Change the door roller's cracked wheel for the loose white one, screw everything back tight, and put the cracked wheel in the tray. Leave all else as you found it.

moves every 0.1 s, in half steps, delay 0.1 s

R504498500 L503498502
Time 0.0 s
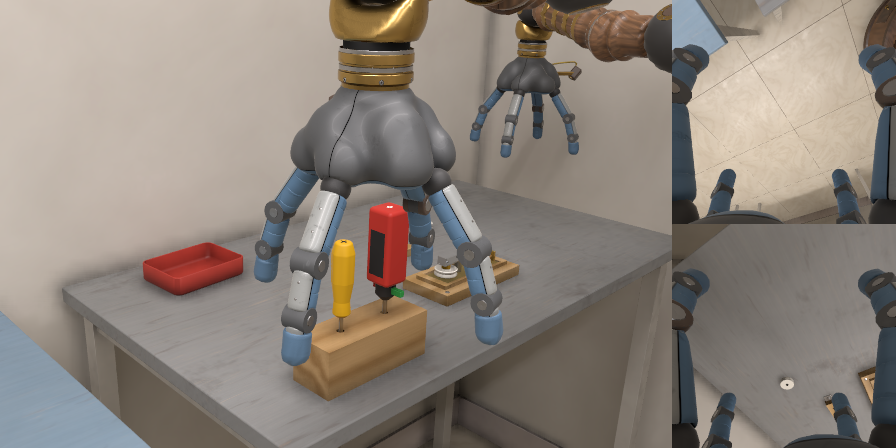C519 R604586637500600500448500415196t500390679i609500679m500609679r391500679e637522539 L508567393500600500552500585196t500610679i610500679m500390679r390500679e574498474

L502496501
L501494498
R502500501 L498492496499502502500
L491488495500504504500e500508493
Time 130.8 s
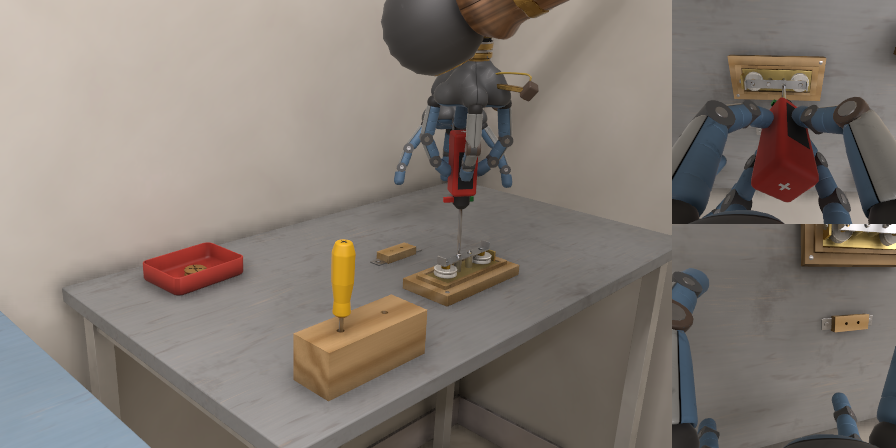C519 R562600609499594466400500505196t500390679i646500658m500609679r354500658e638463615 L556578546500600503498503400035t500526678i526497677m495471678r471502678e526513444

L502508497
L502510497
L504512498
L505512496
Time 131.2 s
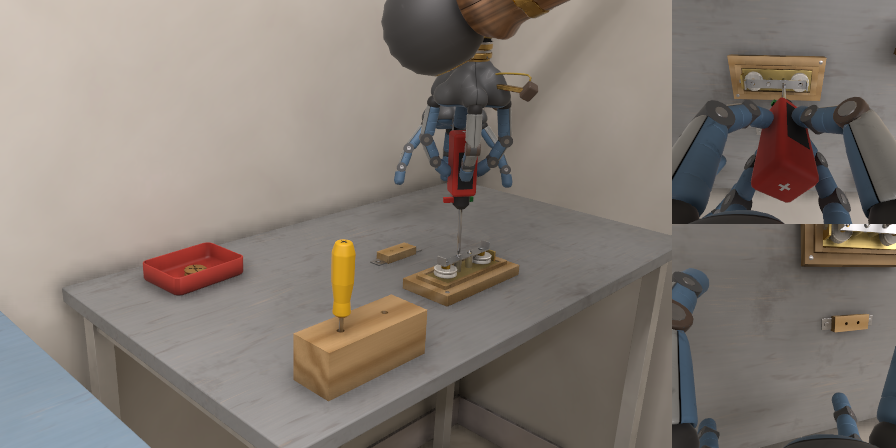C519 R562600609499594466400500505196t500390679i646500658m500609679r354500658e638463615 L556578546500600503498503400035t500526678i526496677m495471678r471502678e526513444

L503512495t500479488i474501485m503530483r530499483
L503514495
hold
hold
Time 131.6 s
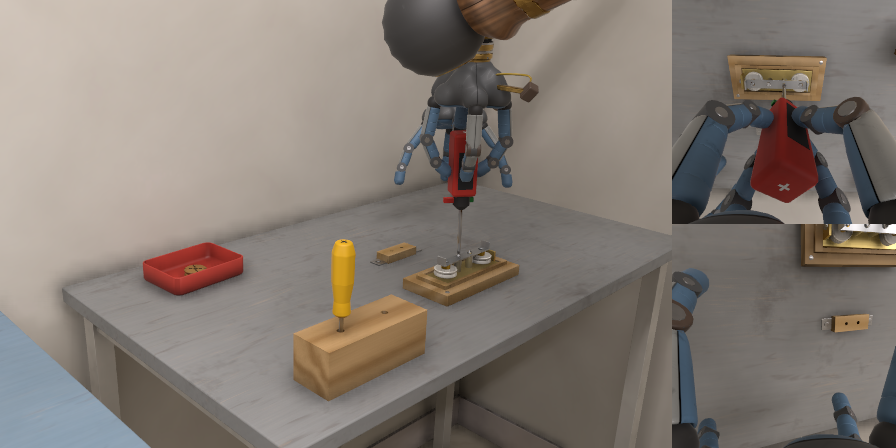C519 R562600609499594466400500505196t500390679i646500658m500609679r354500658e638463615 L556578546500600503498503400035t500526678i526497677m495471678r471502678e527513444

L502514497
hold
hold
L503512495t500480489i473503484m504530483r531498482
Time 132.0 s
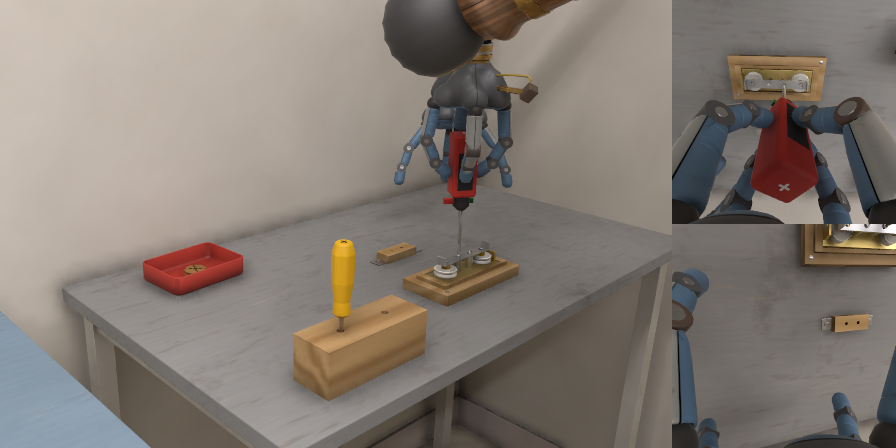C519 R562600609499594466400500505196t500390679i646500658m500609679r354500658e638463615 L556578546500600503498503400035t500526678i526497677m496471678r471502678e527513444

L503514495
hold
hold
hold
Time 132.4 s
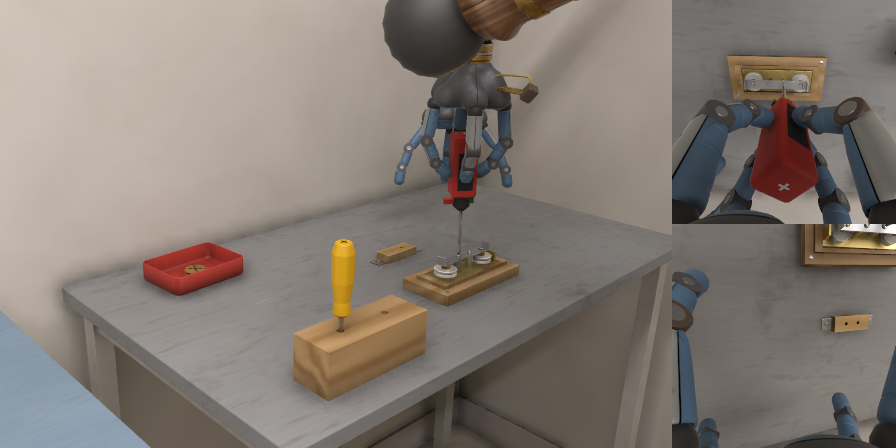C519 R562600609499594466400500505196t500390679i646500658m500609679r354500658e638463615 L556579546500600503498503400035t500526678i526497677m496471678r471502678e527514444

hold
hold
L503514495
hold
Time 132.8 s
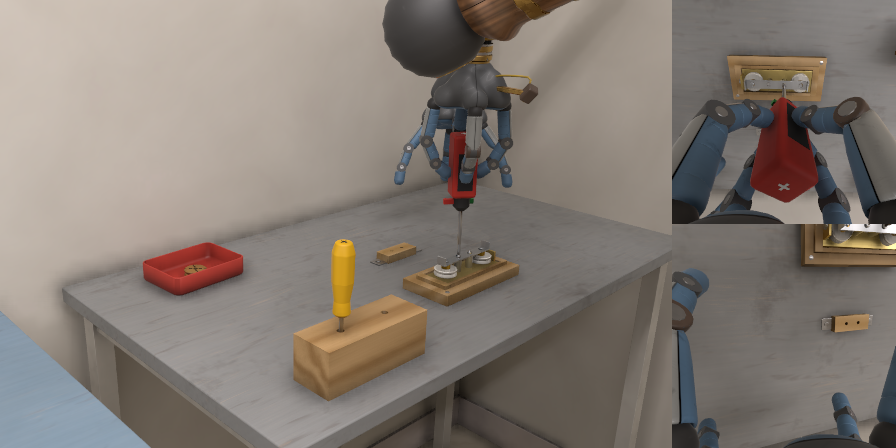C519 R562600609499594466400500505196t500390679i646500658m500609679r354500658e638463615 L556579546500600503498503400035t500526678i526497677m496471678r471502678e527514444

hold
L502514497
Li473502484m503530483r530499483
hold
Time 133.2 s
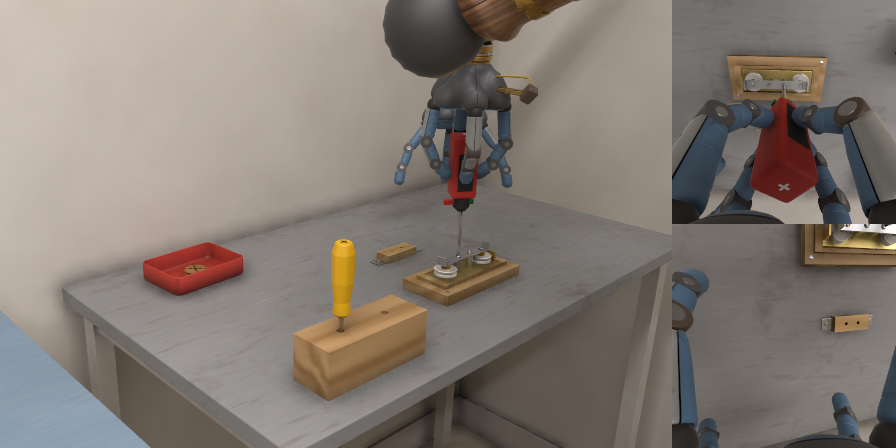C519 R562600609499594466400500505196t500390679i646500658m500609679r354500658e638463615 L556579546500600503498503400035t500526678i526496677m495471678r471502678e527514443

L503514495
Li478510487m514531483r532493482
hold
Li478511487m515531483r533492482
hold
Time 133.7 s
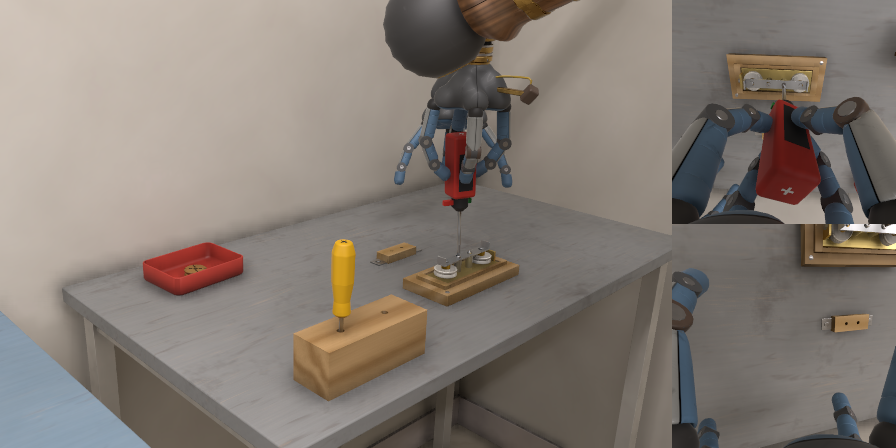C519 R562600609499594466400500505196t500390679i646500658m500609679r354500658e638463615 L555579546499600503500503400034t500525677i523493676m489471677r469505678e527514444

Li478511487m516531483r533491482
hold
Lt499481490i478512488m517531483r533490482
Lt499481490i478513488r533489482
L505510496500500500500
L505502496500488500500t499481490i478514487m517531483r533488482
L506498494498480499500
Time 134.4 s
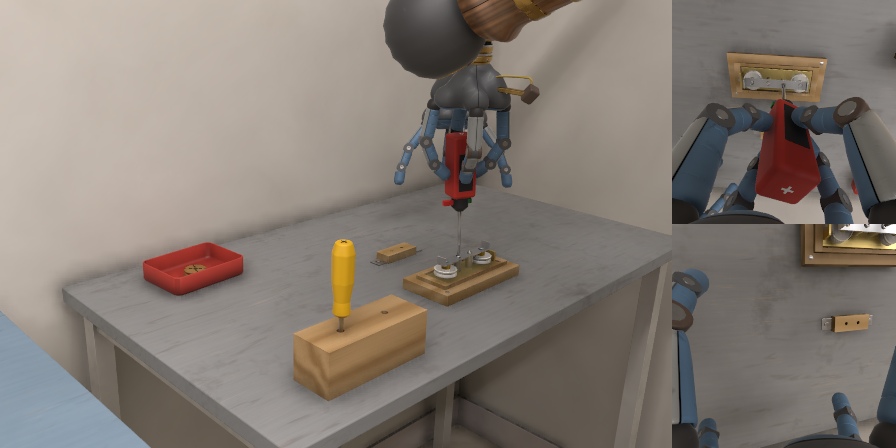C519 R562600609499594466400500505196t500390679i646500658m500609679r354500658e638463615 L555579546499600503504503400035t500525677i524494676m491471678r469504678e527514444

L506500494500478500500t499480489i477513486m516531482r533489481
L505500496500478500500
L505500496500476500500t499479488i474509484m510531482
L505498496500482500500t499479489r530493482
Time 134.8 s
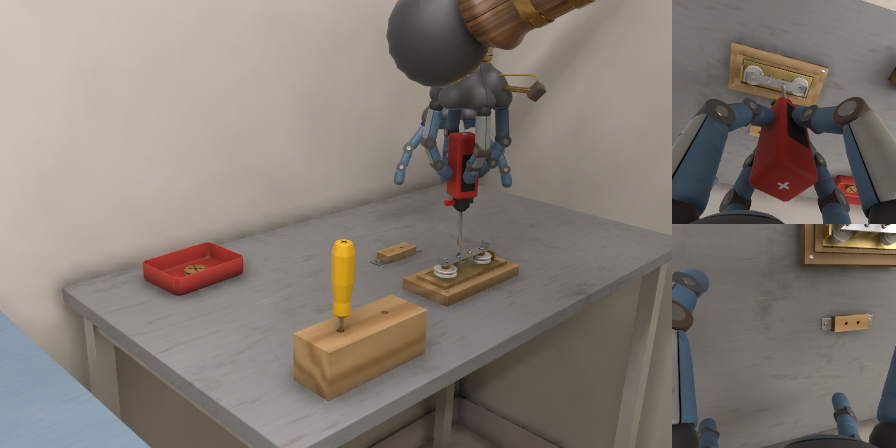C519 R562600609499594466400500505196t500390679i646500658m500609679r354500658e638463615 L556579546499600502524502403036t500526678i527499677m499471678r472500678e528516443

L504496498500492500500t499480489i472506484m505531482r529495483
L502494497t499479488i471504483m503530482r528496483
L502492497
L502490497i471502484m501530483r527497484
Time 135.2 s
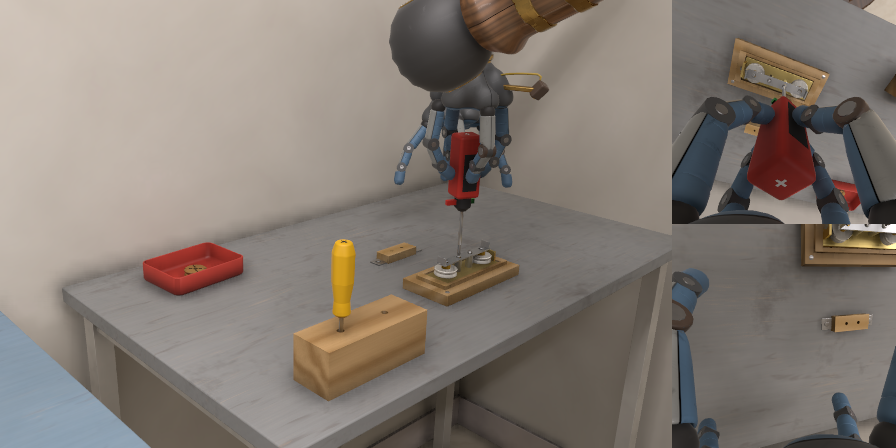C519 R562600609499594466400500505196t500390679i646500658m500609679r354500658e638463615 L556579545500600502530502405036t500526678i528500678m501471678r473499678e529517443

hold
Li470501483m500530483r527498484
hold
Li470501482m500530483r527499484
L501494498499498502500
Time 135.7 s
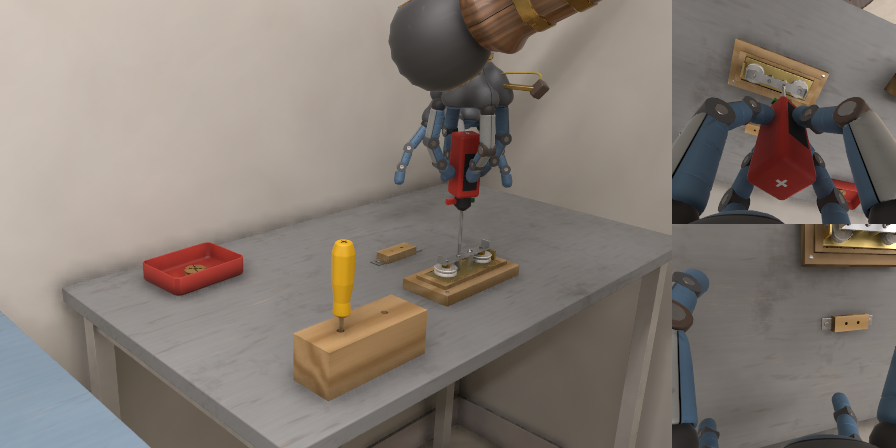C519 R562600609499594466400500505196t500390679i646500658m500609679r354500658e638462615 L556578545500600502530502405036t500526678i528500678m501471678r473499678e529517443

L501494498499494502500i470500482m499530483r527500484
L502494497500490500500
L504496498500490500500
L504496498500492500500i470499482m499530482r527501484e500494507
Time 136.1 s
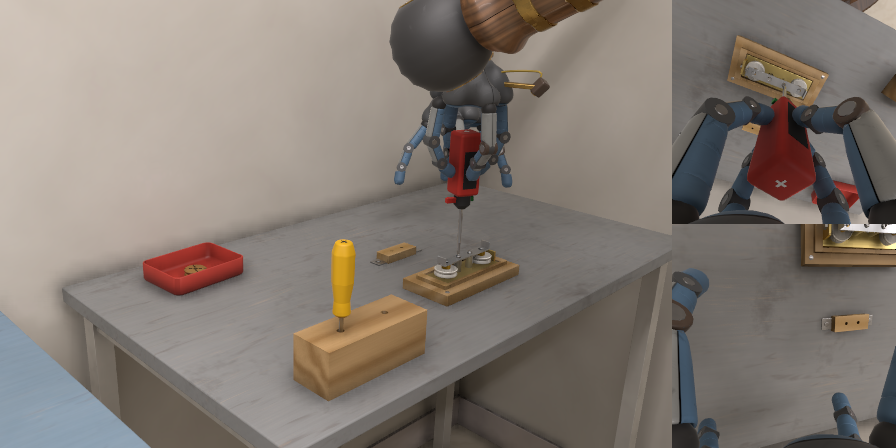C519 R562600609499594466400500505196t500390679i646500658m500609679r354500658e638463615 L556578545499600502535502406036t500526678i528500678m500471678r473500678e529517443

hold
hold
Li470498483m499530483
hold
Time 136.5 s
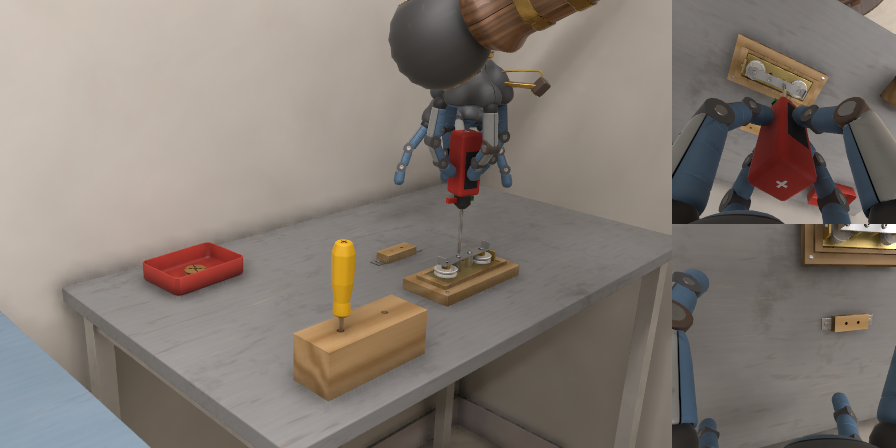C519 R562600609499594466400500505196t500390679i646500658m500609679r354500658e638463615 L556577545499600502537502407036t500526678i528499677m499471678r473501678e529517443

L502496497
L502494497i471499483m500530483r528501484
L503484502499502502500
L507466509499504502500
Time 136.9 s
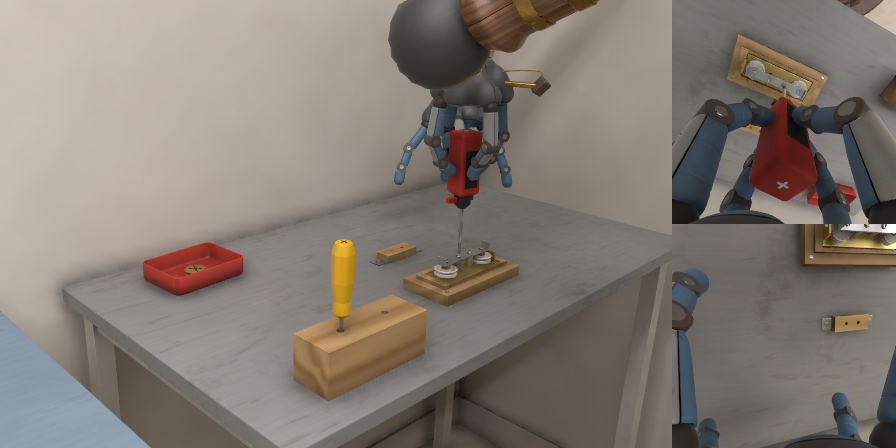C519 R562600609499594466400500505196t500390679i646500658m500609679r354500658e638463615 L556577545499600502537502407036t500526678i527498677m497471678r472502678e528517443

L515456518500510500500
L523462532500516500500
L528470544502520501500
L528480547502522501500
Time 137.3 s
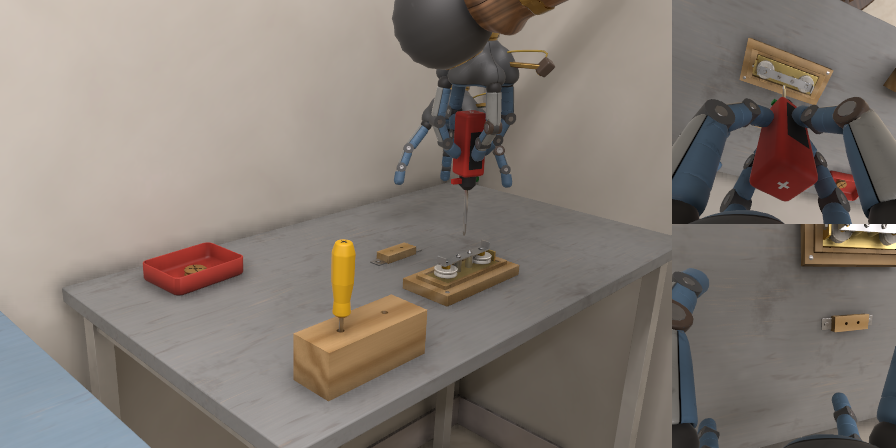C519 R562600609499594466400500505196t500390679i646500658m500609679r354500658e638463615 L559569551499600502528502404035t500526678i527498677m497471678r472502678e530512449

L529486545500522500500
L529490542500520500500e528468547
L525492536503518499500
L520492533503516499500
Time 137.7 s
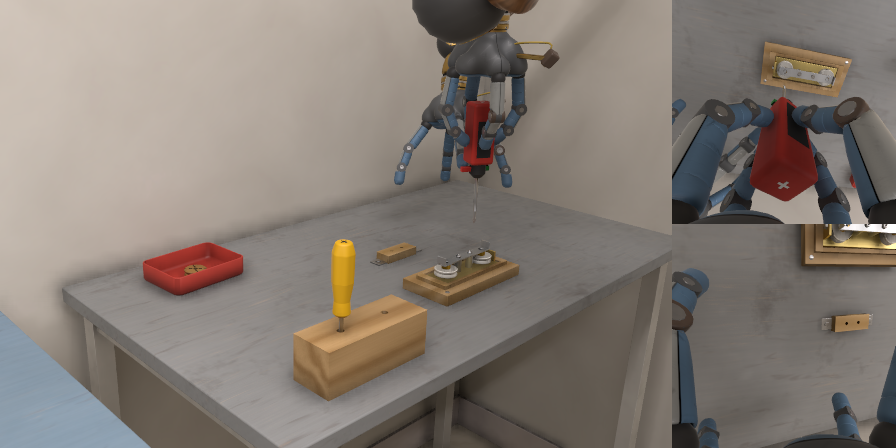C519 R562600609499594466400500505196t500390679i646500658m500609679r354500658e638463615 L565567562499600502513502401035t500526678i527498677m497471678r472502678e535506459

L521496528502514501500t501479488i472498483m500530483r529501484
L521496528502514501500
L521496528502514501500
L520498530502514501500
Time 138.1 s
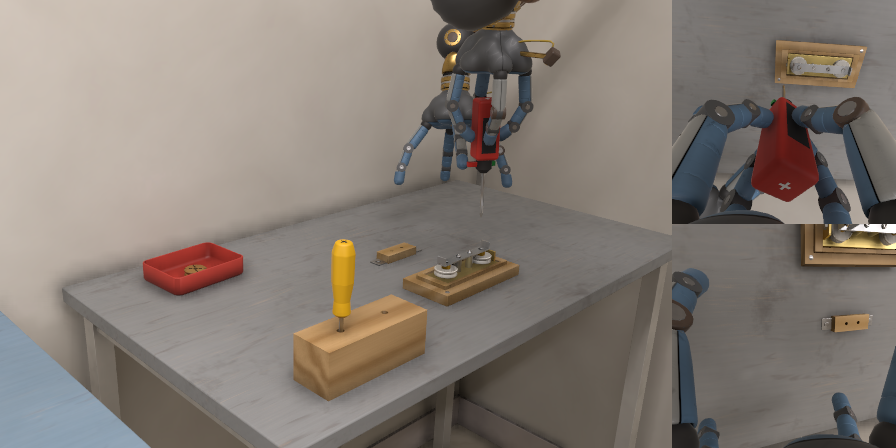C519 R562600609499594466400500505196t500390679i646500658m500609679r354500658e638463615 L569567569500600502502502400035t500526678i526497677m495471678r471503679e540503465

L519504527502512501500
L516510521502510501500
L511508513502508501500
L507502504
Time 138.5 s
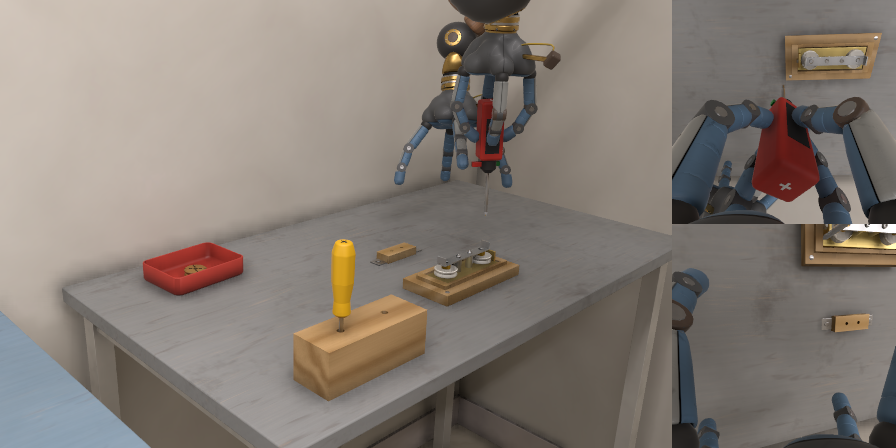C519 R562600609499594466400500505196t500390679i646500658m500609679r354500658e638462615 L572569575500600502493502400035t500526678i526496677m495471678r471503679e546501471

Lt501479488i473500484m502530483r530500483
hold
hold
L500496496500504500500
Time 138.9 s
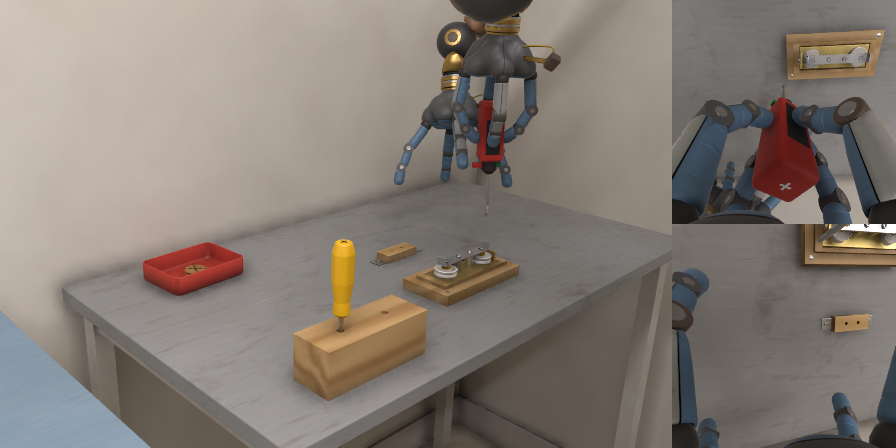C519 R562600609499594466400500505196t500390679i646500658m500609679r354500658e638462615 L573570575499600503492503400035t500526678i526497677m495471678r471503679e547501471

L499496497501506503500
L499496497501508503500
L499496497501508503500
L498498496501508503500
